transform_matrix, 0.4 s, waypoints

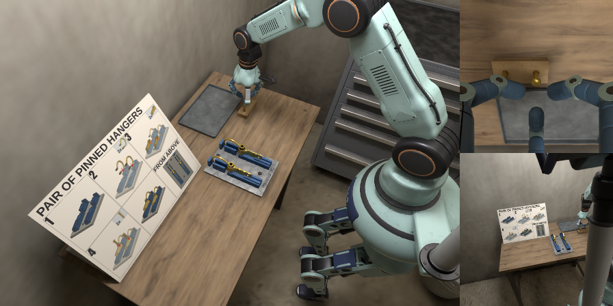R 449 -280 83, 0 1 -100, 71 70 0, 27, tips 0 -22 133, 18 11 132, -18 11 132. Base. Camera 343 540 861, 12 -59 -80, -98 -20 1
matrix: -0.700 0.714 -0.002 0.449 0.714 0.700 0.005 -0.280 0.005 0.002 -1.000 0.083; gripper: 0.027; thumb: 0.000 -0.022 0.133; index: 0.018 0.011 0.132; middle: -0.018 0.011 0.132
base: 0.000 0.000 0.000

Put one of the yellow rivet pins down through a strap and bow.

matrix: -0.701 0.713 -0.001 0.451 0.713 0.701 0.003 -0.280 0.002 0.002 -1.000 0.044; thumb: 0.000 -0.021 0.132; middle: -0.019 0.011 0.132
